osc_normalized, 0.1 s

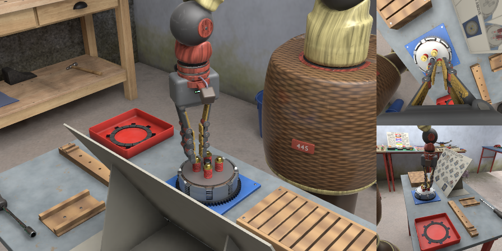R 486 -135 105, -1 0 -100, 82 -57 -1, 16. Camera 1154 331 620, -71 -51 -49, -57 82 -3

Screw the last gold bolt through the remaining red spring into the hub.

[0.000, 0.000, 0.000, 0.002, -0.002, 0.349, 0.75]
